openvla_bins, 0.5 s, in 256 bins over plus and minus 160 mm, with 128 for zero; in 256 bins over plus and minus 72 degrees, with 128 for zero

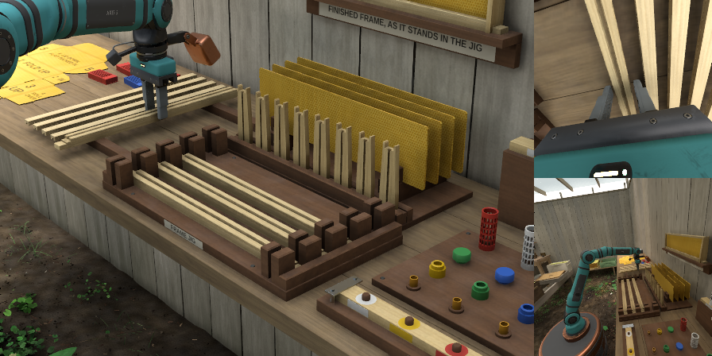R -240 -147 1929, 2 90 43, -65 -31 70, 38. Base. Camera 1550, -2 -90 -43

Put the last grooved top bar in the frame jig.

127 128 128 128 128 129 0 128 128 128
